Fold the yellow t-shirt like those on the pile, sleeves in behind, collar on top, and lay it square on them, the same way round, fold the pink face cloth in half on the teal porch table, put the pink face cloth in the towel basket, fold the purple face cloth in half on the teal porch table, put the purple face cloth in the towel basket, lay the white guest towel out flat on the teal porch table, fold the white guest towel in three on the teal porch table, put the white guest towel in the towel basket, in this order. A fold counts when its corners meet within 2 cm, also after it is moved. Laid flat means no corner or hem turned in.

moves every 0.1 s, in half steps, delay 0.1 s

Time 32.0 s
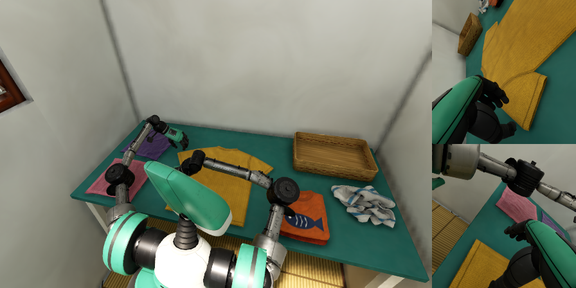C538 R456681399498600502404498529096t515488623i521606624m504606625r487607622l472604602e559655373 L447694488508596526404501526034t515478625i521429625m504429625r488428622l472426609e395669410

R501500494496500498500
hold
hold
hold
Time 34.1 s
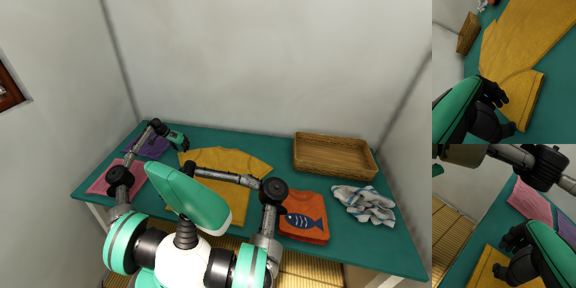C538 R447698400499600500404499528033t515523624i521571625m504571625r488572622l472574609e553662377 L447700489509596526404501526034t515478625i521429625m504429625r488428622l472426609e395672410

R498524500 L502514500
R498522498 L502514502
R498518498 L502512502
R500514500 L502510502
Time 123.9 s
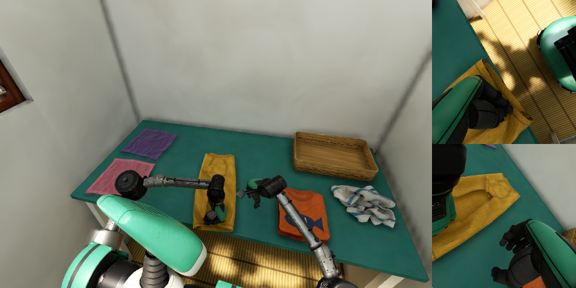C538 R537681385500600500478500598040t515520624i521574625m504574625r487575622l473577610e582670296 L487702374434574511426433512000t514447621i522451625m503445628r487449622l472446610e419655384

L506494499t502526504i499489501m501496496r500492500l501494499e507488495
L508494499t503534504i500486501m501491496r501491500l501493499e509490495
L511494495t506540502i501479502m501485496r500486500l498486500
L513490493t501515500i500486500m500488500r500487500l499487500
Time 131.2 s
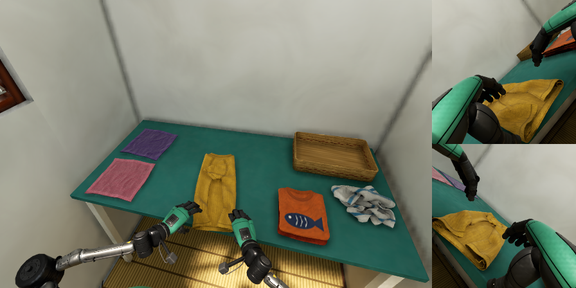C538 R515694364486579559482439577076t515501624i521592625m504592625r487593621l473593608e587687258 L476693369535580548451560437076t515499624i521408625m504408625r487407622l473406607e363680318

R489510509506500501500 L501518508507486495500
R491508505506500501500 L502512504504492496500
L502506502502496498500
hold
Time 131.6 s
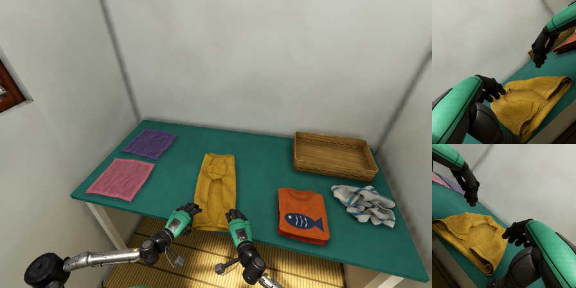C538 R513696366486576563483435574076t515501624i521592625m504592625r487593621l473593608e586689259 L476696371535577554459564435076t515499624i521408625m504408625r487407622l473406607e364683319

hold
hold
R500502500t500496500i500504500m500504500r500504500l499505498 L500502500t500504500i500496500m500496500r500496500l500497499
R500506500 L500504500
R500508500 L500508500
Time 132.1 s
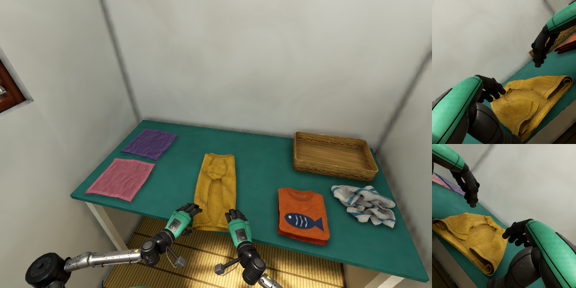C538 R513697366486576563483436574083t515498624i521595625m504595625r487596621l472596607e586689259 L477697371534577554459564435082t515502624i521405625m504405625r487404622l473404607e364683319

R500508500 L500510500
R498510502 L500510498e498498498
R498510502 L498510498e498496498
R498510500 L498510498
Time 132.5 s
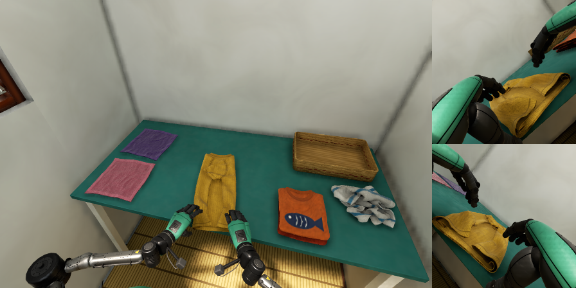C538 R513699366486576563483435574084t515497624i521596625m504596625r487597621l472597606e586690259 L476699371534577554459564435084t515503624i521404625m504404625r487403622l473404606e364683319

R498512500 L500514500
R498508500500500502500 L500510500
R500508500 L500510500
R500510500500500500500 L500510498
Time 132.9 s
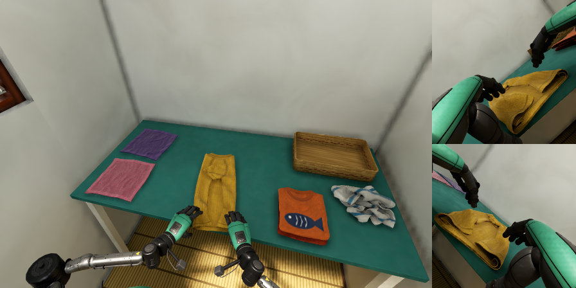C538 R513701366485576563483436575084t515497624i521596625m504596625r487597621l472597606e586692259 L476702371534577554459564435084t515503624i521404625m504404625r487403622l473404606e364684319

R498512502 L500512500
R498512502 L498512500
R498510500 L498512500
R498508500 L500510498
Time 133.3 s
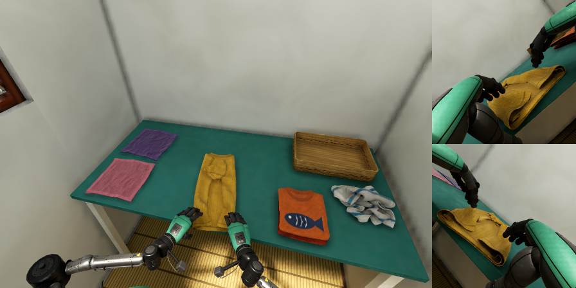C538 R513704367486577563483436575084t515497624i521596625m504596625r487597621l472597606e585693259 L476704371534577554459564435084t515503624i521404625m504404625r487403622l473404606e364685318

R498510500 L500510498
R500512500 L500510498
R500510500 L500510500
R500508502 L500510500
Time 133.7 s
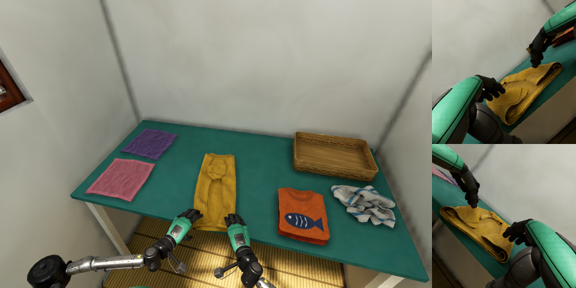C538 R512706367486577563483436575084t515497624i521596625m504596625r487597621l472597606e585695259 L476707371534577554459564435084t515503624i521404625m504404625r487403622l473404606e364686318

R500510502e500498502 L500512500
R500512500 L500512498
R500510500 L500510498502500500500
R498510500 L500508498
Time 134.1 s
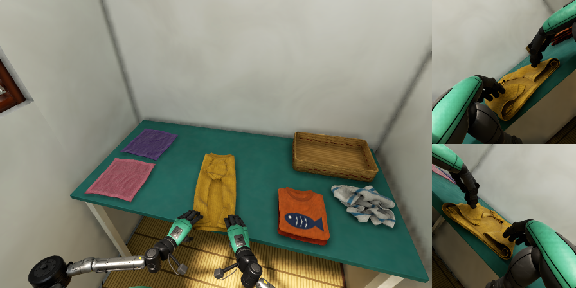C538 R512709367486577563483436575084t515497624i521596625m504596625r487597621l472597606e585695259 L476709371534576555459564435084t515503624i521404625m504404625r487403622l473404606e364688318

R498508502 L500510500
R500508502 L500510500
R500504500
hold
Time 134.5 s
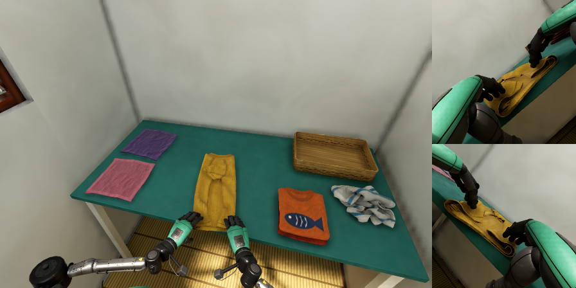C538 R512711367486577563483436575084t515497624i521596625m504596625r487597621l472597606e585696259 L476711371534576555459565436084t515503624i521404625m504404625r487403622l473404606e364688318

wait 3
R500502500 L500500500
L498502500
R500502498
R500502498 L500502500
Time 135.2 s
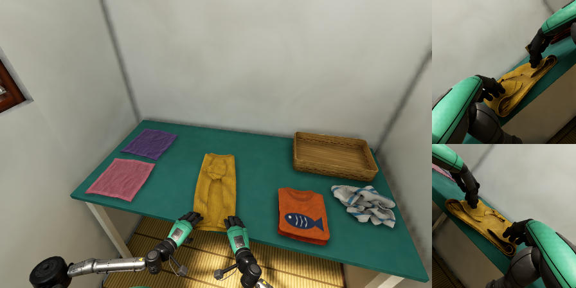C538 R512711367486577563483436575084t515497624i521596625m504596625r487597621l472597606e585696259 L476711371534576555459565436084t515503624i521404625m504404625r487403622l473404606e364689318

R500504500 L500502498
L500504498
R500502500 L500504500
R500502498
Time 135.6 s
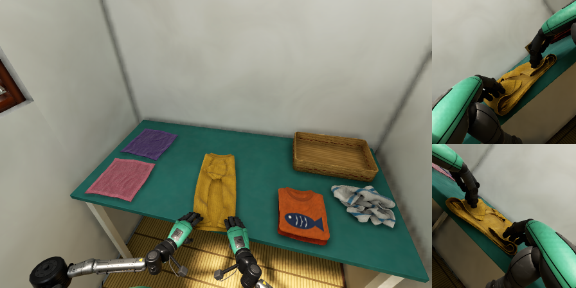C538 R512712367486577563483436575084t515497624i521596625m504596625r487597621l472597606e585697259 L476712371534576555459565436084t515503624i521404625m504404625r487403622l473404606e364689318

R500504498 L500502500
hold
L500502500
hold
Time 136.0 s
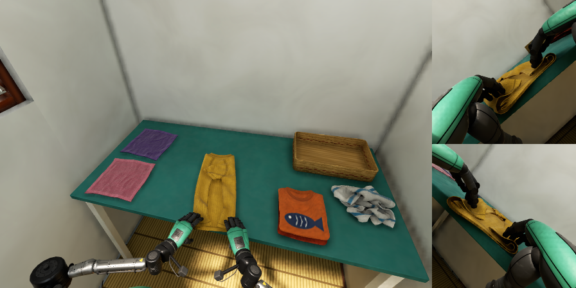C538 R512712367486577563483436575084t515497624i521596625m504596625r487597621l472597606e585697259 L476713371534576555459565436084t515503624i521404625m504404625r487403622l473404606e364689318

hold
R500500500
hold
R500502500 L500500498
L500502498
R498502500
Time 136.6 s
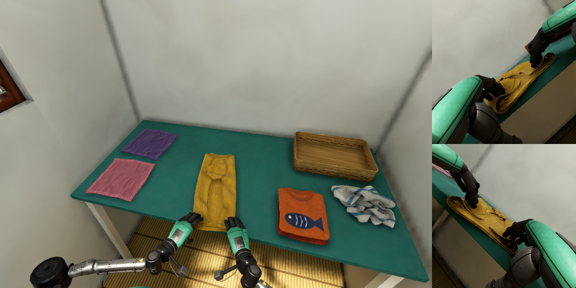C538 R512713367486577563483436575084t515497624i521596625m504596625r487597621l472597606e584697259 L476713371534576555459565436084t515503624i521404625m504404625r487403622l473404606e364689318

R498502500 L500502500
R500504500 L498502500
L498502500
R500502498 L500502500
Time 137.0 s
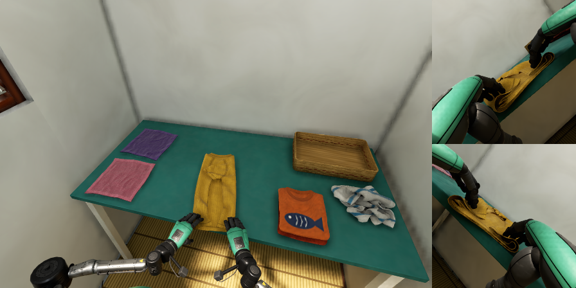C538 R512713367486576563483436575085t515497624i521596625m504597625r487597621l472597606e584697259 L476714371534576555459565436084t515503624i521404625m504404625r487403622l473404606e364689318

R500502498498500500500m501500500 L500502500
R498502496r500500501 L500502498
R499502490 L499502494
R497502486m500498501r501499501 L499502492m500500501
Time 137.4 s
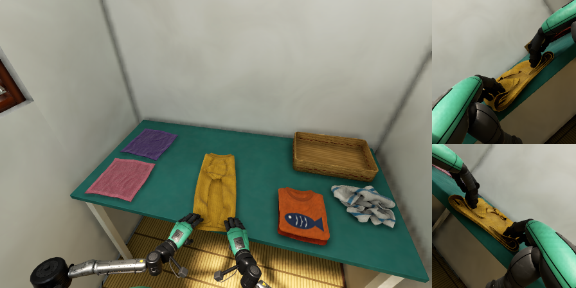C538 R512714367486577562483436575086t515497624i521597625m504598625r487598622l472597606e585697258 L476714371534576555459565436084t515503624i521404625m504404625r487403622l473404606e364690318

R497500484 L499502490
R497500484i500498501 L499502490
R497502484m500497500 L499500490
R497502484 L499500490
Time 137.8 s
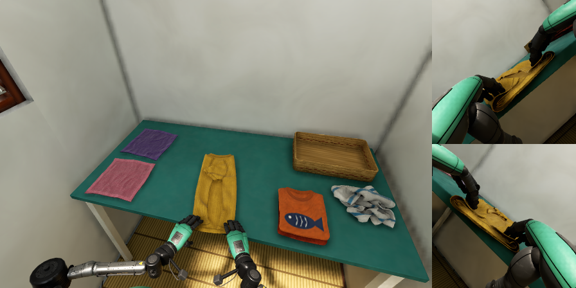C538 R512714363486577562483436575086t515497624i521598625m504598626r488597622l472597606e585698256 L476714369534576555459565436085t515503624i521404625m504402626r487403622l473404606e364690317

R498502482i499497501m500496500r499500499 L499502490
R498502482 L499502492m499502500
R495502484 L499500492
R497502484i500497500 L499500490
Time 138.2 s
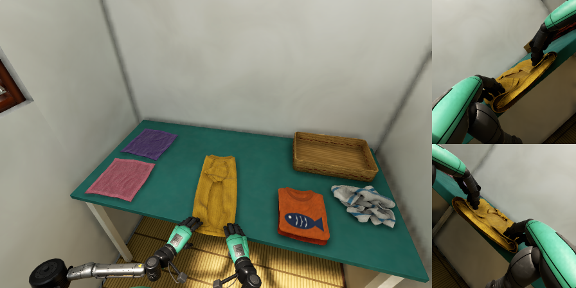C538 R511714359486577563483436575086t515497624i520597626m504597625r487597621l472597606e586698254 L476715366534576555459565436085t515503624i521404625m503402626r487403622l473404606e363690317

R497502484m500496500 L499502492i499500501m500503500
R499502488i501496500 L499502494
R499502494m501496500
Li500501500m501503500
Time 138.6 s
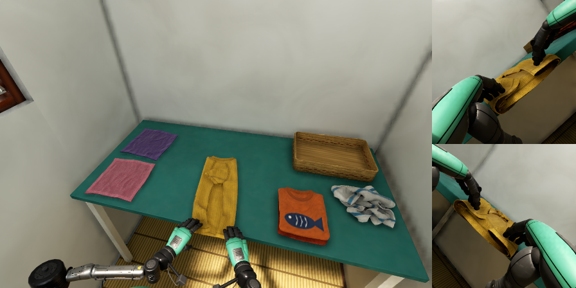C538 R511714357486577563483436575085t515497624i521596625m504597625r487597621l472597606e587698252 L475715365534576555459565436085t515503624i521403626m503403625r487403622l473404606e363690316

hold
Rm500496500 Lm501504500
L500500498i500501500
hold
Ri500498500
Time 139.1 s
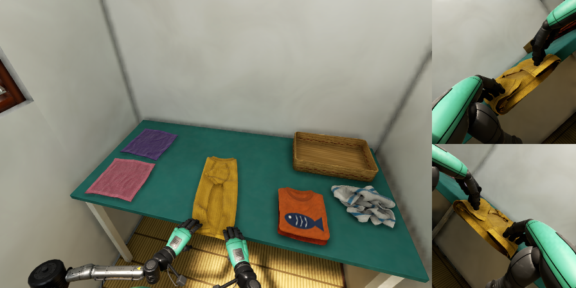C538 R511714357486577563483436575084t515497624i521596625m504596625r487597621l472597606e587698252 L475715365534576555459565436084t515503624i521404626m504403625r487403622l473404606e363690316

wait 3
R500504502508500503500t500502500i500497500m500496500r500498500l501499500 L502502504504498496500t500499500m500504500r500501500l499500500
R500506504516500503500t500506501i500495501m500497500r500493500l501495502 L504504504511498491500t500495501i500502500m500502500r500505500l500503501
R499506506520500504500t501519501i500489501m500494500r500493500l500494502 L504506504515500489500t501480501i500509501m500505500r500506500l500503501
R497506508522500504500t500504500i500495500l500499500 L503506506517500488500t500496500i500504500m500505500r500504500l500502501
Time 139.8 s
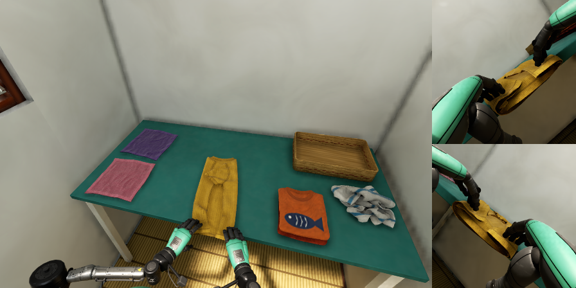C538 R511714357485571568484430570079t515501625i521594625m504595625r487593621l473594607e586702250 L476715365537572559462570439080t515500625i521405626m504405625r487406622l473408608e363693316

R497506510522500506500i499500500m500499500l500498501 L503506508519500488500t500500499i500503499m500505500r500503500
R497506510522500506500t500505499i500494500m500496500r500494501l500495501 L505506509519500488500t499503499i500502499m500505500r500504500l499501500
R499504510522500506500t500500499i500497500m500497500r500497501l500496502 L505504507519500488500i500504500m500505501
R499502508520500504500t500503500m500498500r500496500l500496501 L503504506517500489500t500492500i500505500m500503500r500505500l500504501
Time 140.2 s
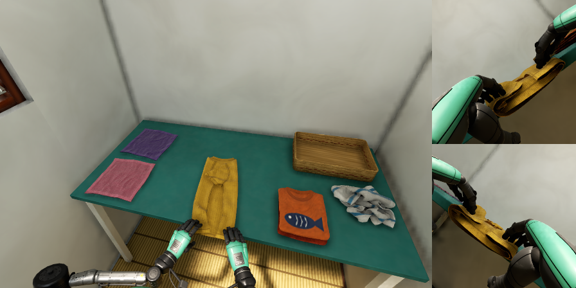C538 R510715360482559579487419558066t515509625i521589626m504590625r487588622l472589609e583710248 L477715367543559568469581450070t515495624i521410625m504410625r487411622l473410609e364697315

R497500506t501516499i500490500m500493500r500495500l500495500 L504502504t500499500i500503500r500502500
R498498504504500500500t500504500i500495500m500495500l500497500 L502498504t500496500i500505500m500505500r500505500l500504500
R500494504i500495500m500495500r500497500l500499499 L502496504i500505500
R500496504t500501500m500499500r500496500l500497499 L502494502t500496500i500506500m500505500r500505500l500504500
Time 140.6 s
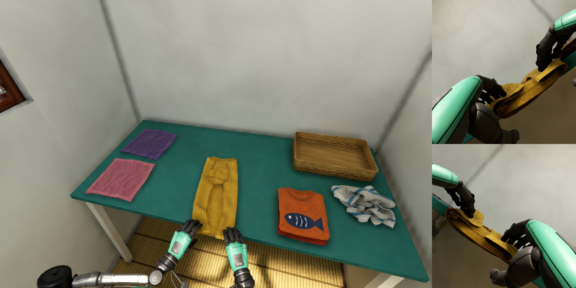C538 R510714361481553583488415552053t516517624i521584625m504585625r487583622l472585610e582712247 L478715368545553572472584455061t515490625i521415625m504413625r487415622l473415609e364698315

R500496504t500513499i500493500m500497500l500496500 L502494502t500496500i500505500m500505500r500504500l500503500
R500496502t500502500i500496500m500496500r500496500l500497500 L502496502t500496500i500505500m500505500r500505500l500505500
R500494502i500496500m500495500r500497500l500498500 L502496504t500496500i500505500m500505500r500504500
R500496504t500497500i500495500m500495500r500495500l500496500 L502494504t500496500i500505500m500505500r500505500l500504500
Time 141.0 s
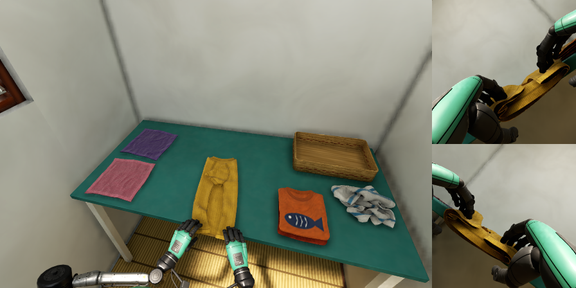C538 R510713361481553583488415552045t515521624i521580626m504582625r487579622l472581609e582712248 L478714369545554572472584455052t515486625i521420625m504418625r487420622l473420609e365698315

R500496504i500495500m500495500l500496500 L502494502t500496500i500505500m500505500r500504500
R500496502t500503500i500495500m500495500r500495500l500495500 L502496502t500496500i500505500m500505500r500505500l500504500
R500494502t500503500i500495500m500495500 L502496502t500496500i500505500m500505500r500504500
R500494504t500503500i500494500m500495500r500495500l500495500 L502496502t500496500i500505500m500505500r500505500l500505500
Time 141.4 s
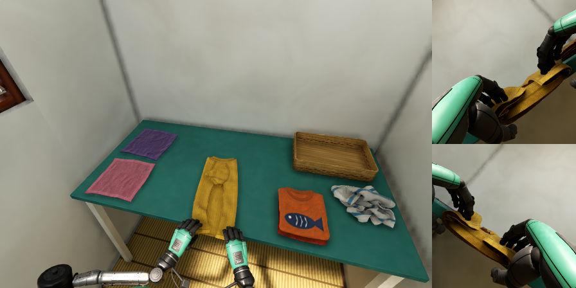C538 R509712362481553583488415552041t515520624i521575626m504576625r487574622l472576609e582712249 L478713369545554572472584455042t515481625i521425625m504423625r487426622l473424609e365698316

R500496504t500503500m500495500 L502496502t500496500i500505500m500505500
R500496502t500503500i500495500m500495500r500496500l500496500 L502496502t500496500i500505500m500505500r500505500l500504500
R500496502t500503500m500495500r500497500 L502496502t500495500i500505500m500505500l500503500
R498496502t500503501 L502496502t500493499i500504499m500502499r500505500l500504500
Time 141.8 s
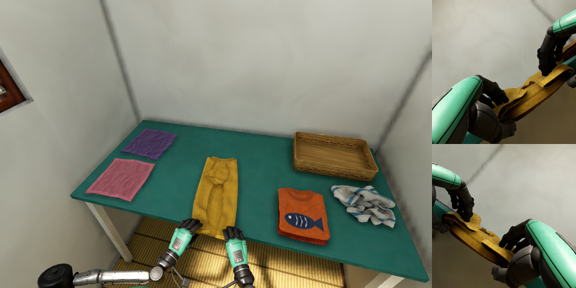C538 R509711363481553583488415552032t515523624i521570626m504571625r487569622l472571609e582711250 L479712370545554572472584455032t515477625i521430626m504428626r487431622l472429609e365698316

Rt500507499i500494499m500498499r500494500l500495500 Lt502478494i500513497m500507498r500505500l500505500
Rt500501500i500499500m500498500r500499500l500499500 Lt503467487i499519494m500510497r500505500
R500500500t500506499i500495499m500497500r500497500l500497500 Lt502478492i500514496m500508498l500503500
Rt501511497i499492498m500496499r500495500l500496500 Lt500496499i500509498m500505499r500504500l500504500
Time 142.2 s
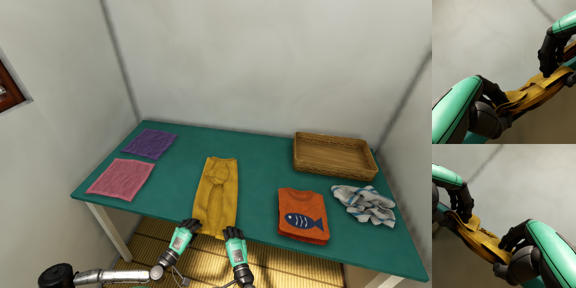C538 R509711363481553583488415552025t515528624i521567626m504568625r487566622l472568609e581711250 L479711370545553572472585455003t517453618i520437624m504435624r487436622l472434609e365698316

Rm500496499l500495500 Lt499504503i500506499m500503500
Rt500505499r500495499l500496500 Lt499507503i500505499r500504500l500503500
Rt499499500i500496499 Lt499507502i500504499m500502500l500502500
Rt500504499i500493498m500496499l500498500 Lt499506502i500503500r500502499l500501500
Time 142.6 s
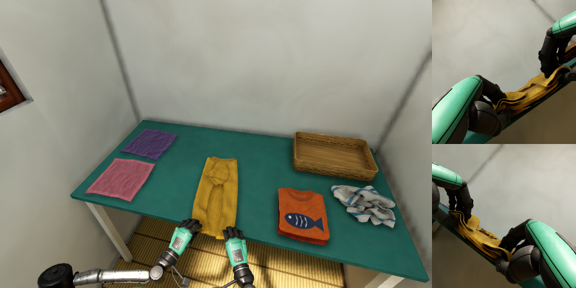C538 R509710363481553583488415552014t516536622i520564625m504566625r487563622l472563609e581711250 L479711370545553572472585455008t516460622i521438625m504435625r487438623l472438609e365698316

R500502502t501510497i500491498m500495499r500497500 L500504502498502500500t499508503i500498501m500500501r501500499l500498500
R500498500496500500500t502521491i500484495m500492497 L498502502496502502500t500505502i500499500r501501499l500499500
R500498500492500499500t503528485i499480492m500489496r500497500l501499500 L500498500494500503500t501492497i499506498m500503499r500503499l500501500
R502496500490500499500t503526486i499479492m500489496r501496499l501498500 L500494500491500505500t503475490i499515495m500508497e498484504
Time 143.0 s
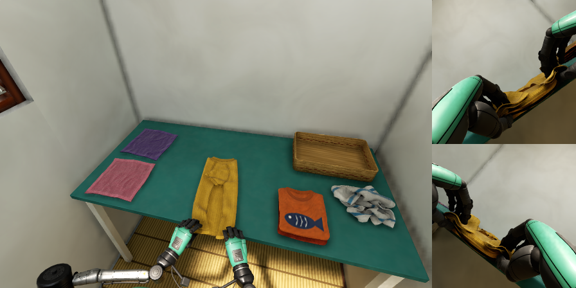C538 R509709363481554582488416553003t517544620i521560625m504563624r487561622l472561609e582710251 L479711370545554571471584454016t515466624i521436625m504434626r488438622l472437609e365697316

R502496500488500499500i499479491 L500492502491500505500t505465481i499521492m500512495
R502496500488500497500t503525486i500478491m501489496r500496500l500498500 L500492502491500505500t504471483i499519492
R500496500490500497500t503526485i499476490m501488495r500496500l500497500 L500494502491500505500t504473484m500509496r500502500l500501500
R500494500490500499500 L500492502491500505500
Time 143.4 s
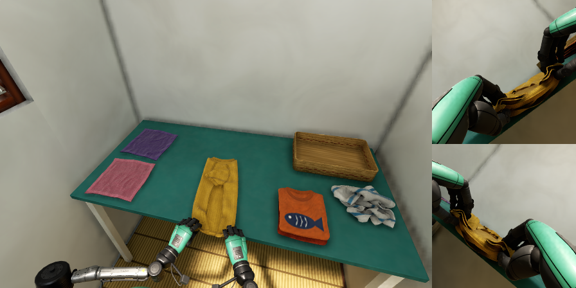C538 R509708363482560578487420559001t518545620i525560625m504562625r487558622l473559609e583706253 L479709370543560567468580449000t516454620i520440624m504439624r487441621l472439609e365694317

R500492500490500499500t502527484m501487495r500497499l500498500 L500492500491500505500t505473484i500521492m501509497r500502500l500502500
R502492502490500497500i498476490r500497499l500498500e507472513 L500492502493500505500t505473484i501522491m501510497
R500492502490500497500 L500490502493500505500r500501500
R502492502490500497500i500475489m500488495r500498500 L502490504491498505500t505472483i500523490m500510496r500502500l500502500
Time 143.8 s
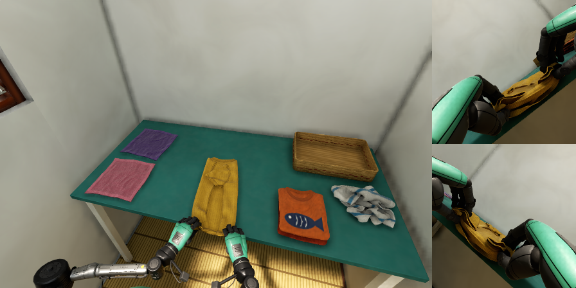C538 R509707363483566574486424564000t516545620i517560625m505559625r487555622l473556609e585701255 L479708370541566564465575445000t517454620i523440625m504440624r487443621l472441609e365692318

R502492502490500497500t505528483r500498500l500499500 L502490502491500505500t503472483i494522491m500511496
R502492502492500499500i502474489 L502492502494500503500
R500492502494500499500t502529483m500488495r500498500l500499500 L500494502496500502500t505472483i498524490r500501500l501501500
L500496502498500502500t505471483r500502500l500501500
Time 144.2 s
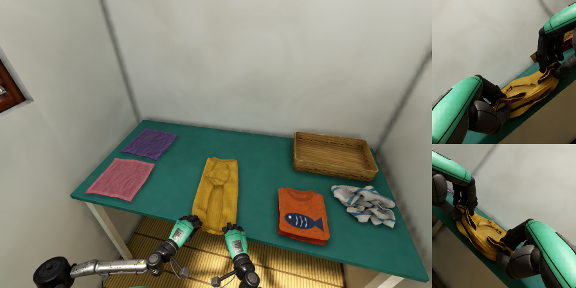C538 R509705363484571569485429569000t518545621i523560626m504559625r487553622l472555609e585698257 L479706371538570560463571440000t515453620i519440625m503441625r487445621l472443609e366690319

Rl500499500
Rt503530482i497473488m502488494r500498500l500499500 Lt506471482m501511495l500501500
Rl500499500 Li504525489
hold
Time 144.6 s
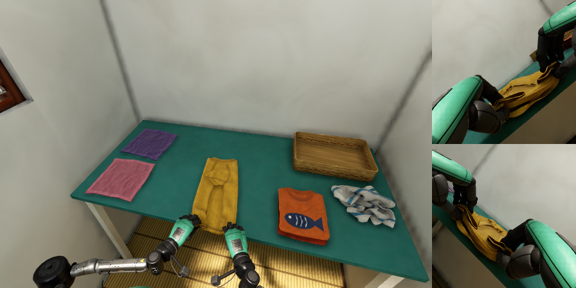C538 R509705364484571569485429569000t518545621i522560626m504558625r487552622l472554609e585697257 L479706371538571560462571440000t514453620i516439625m503441625r487446621l472444609e366690319

Rt503531482m500487494 Lt506471482
Ll500501500
Lt504471482m501511495
Rl500499500 Li498526489
R500496502498500500500t503531481i498472488 L500496502498500500500
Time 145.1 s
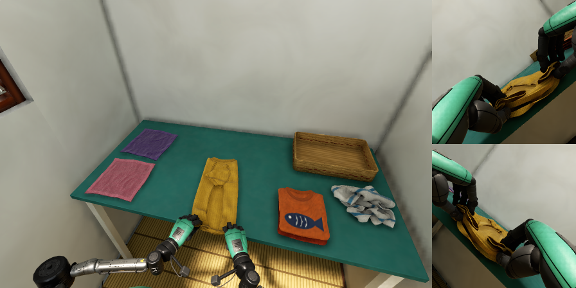C538 R509705364484571569485429569000t518545621i522560626m504558626r487551622l472553609e585697257 L479706371538571560462571440000t517452621i522439626m503441625r487446621l472445609e366690319

R501492508494500499500 L499492506494500501500
R501484512492500501500i498472487 L501484512492498503500t503470482r500501500
R503478516488500501500t503532481i499472487m501487494r500499499 L503478516488498503500m501511495
R504472522484500501500 L502472520486498503500t503470481l500501500
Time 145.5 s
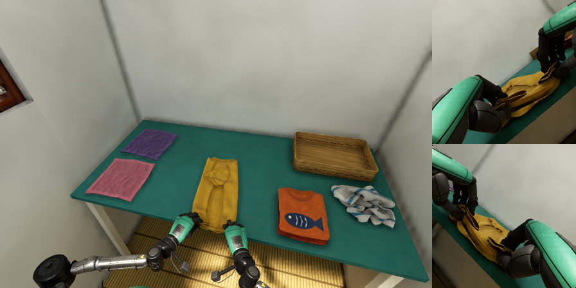C538 R510703366484575564485434573000t518545621i521560627m504558626r487551622l472552609e585694260 L479703373536575555462566436000t518452621i523440626m503442625r487447621l472445609e367688320

R504466526482500502500 L504466524484498503500t503470481i496526488m501512495r500501500
R503464528482498502500m500486493r500499500l500499500 L504464526482498504500e515468515
R505464529484498503500i499471487 L504462526482500504500
R505462529484500503500 L504462526484498505500i497527488
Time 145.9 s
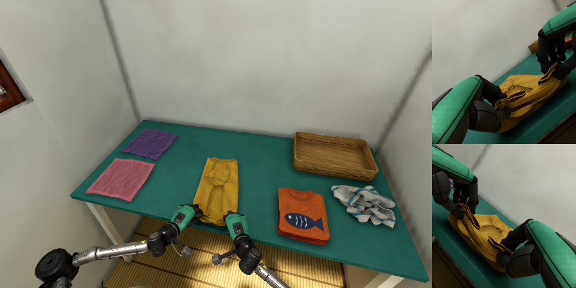C538 R510695372482582554485444581000t517545622i520560627m503557626r487550622l472552609e583686267 L480696378534582545461556427000t517452621i522439626m503442625r487448621l472446609e370682324

R505464529482500500500t504533480i499471487 L504464526484498503500
R503464530482500502500 L504462526482498502500
R503464528484500503500e483462531 L504462526482498502500
R503462528484500503500 L504462526484498503500
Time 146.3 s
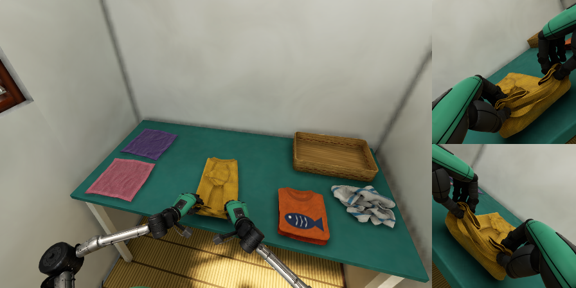C538 R511688378481589542486455588000t517544622i520560627m503557626r487550622l472551609e579679274 L481689384531588534461545420000t517452621i523440626m503442625r487448621l472446609e375678327

R505462529484500503500 L504464526484496503500
R505462529484500503500 L503464528484496503500
R505464529484500503500 L503464528484498503500
R503464528484500503500 L504464526484498503500
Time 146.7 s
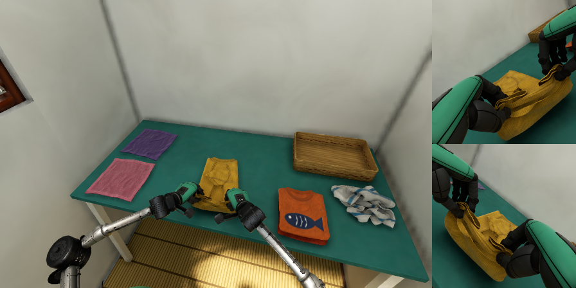C538 R512681384479593531486466593000t517544622i521560627m503557626r487550622l472551609e574672281 L482682389529593524462534414000t517452621i523440626m503442625r487448621l472446609e381673331

R503464528486500503500 L504464526484498503500e533472513
R504466526488500503500 L504466524486498501500
R504470522488500501500 L502470520490498501500
R503476516490500501500 L503476516492498501500
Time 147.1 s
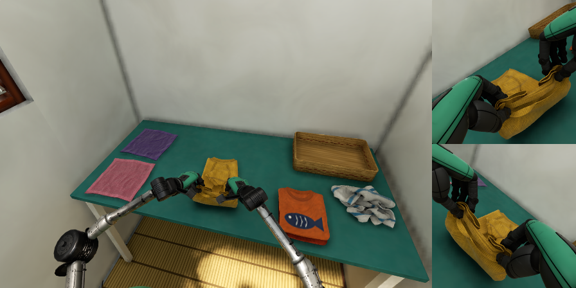C538 R513674389477595520486476596000t517544622i521560627m503557626r487550622l472551609e566667288 L482675394528595514462524410000t517452621i523440626m503442625r487448621l472446609e388669333

R501480512 L501482512494498501500
R501488506498500500500 L501490506
R502494502 L500494502498500500500
hold
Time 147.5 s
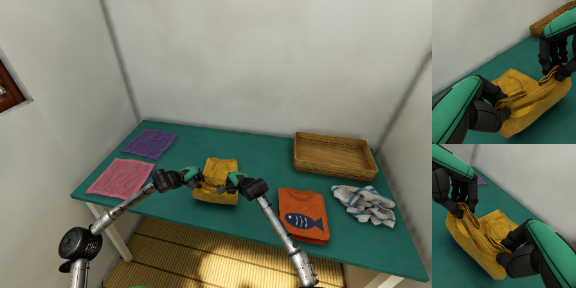C538 R513672391477596517486479597000t517544622i521560627m503557626r487550622l472551609e563665290 L482672396527596511463521409000t517452621i523440626m503442625r487448621l472446609e390667334

hold
hold
B501500500
B504501500
L500500500 B507501500
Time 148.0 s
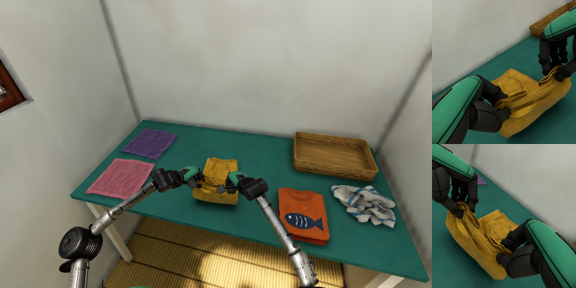C538 R513671391477596518486479597000t517544622i521560627m503557626r487550622l472551609e563666290 L483672396527596511463521409000t517452621i523440626m503442625r487448621l472446609e390667335

B511502500
B515502500
B518503500
B521504500
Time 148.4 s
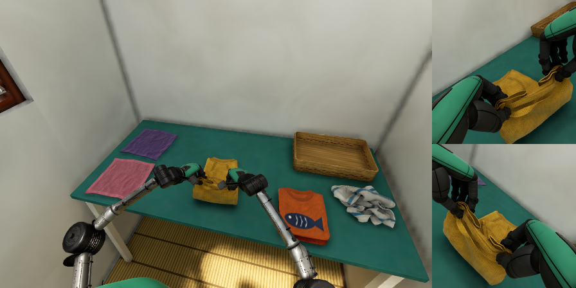C538 R514672397477596518486479597000t517544622i521560627m503557626r487550622l472551609e564666296 L483672403527596511463521409000t517452621i523440626m503442625r487448621l472446609e391667341

B523504500
B526504500
B528505500
B530505500
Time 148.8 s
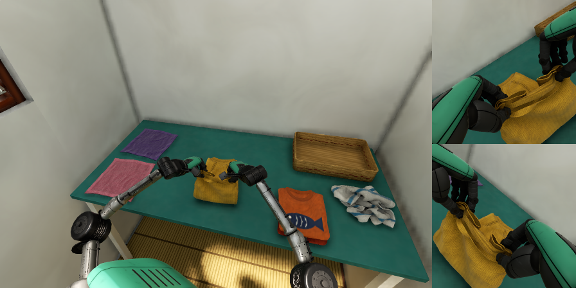C538 R516671410477596518486479597000t517544622i521560627m503557626r487550622l472551609e566666307 L485672415527596511463521409000t517452621i523440626m503442625r487448621l472446609e393667352

B531505500
B532505500
B533506500
B534506500
